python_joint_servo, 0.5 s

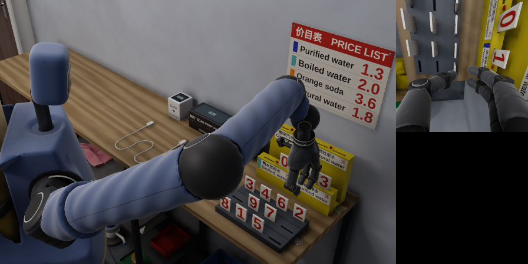R joints 136 33 -123 102 -69 31 122, 784 -182 995, 12 9 -99, 81 56 15, 21, tips 0 -23 176, 15 21 178, -15 22 178. Torso joints 443. Base. Camera 288 -1150 1884, 15 82 -55, 98 -18 -1
arm.servo_j([2.373, 0.580, -2.142, 1.781, -1.203, 0.545, 2.128])
arm.gripper.move(0.021)
arm.move_thumb(0.000, -0.023, 0.176)
arm.move_index(0.015, 0.021, 0.178)
arm.move_middle(-0.015, 0.022, 0.178)
torso.move(0.443)
base.move(0.000, 0.000, 0.000)

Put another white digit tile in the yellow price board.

arm.servo_j([2.336, 0.594, -2.176, 1.800, -1.190, 0.506, 2.118])
arm.gripper.move(0.022)
torso.move(0.442)
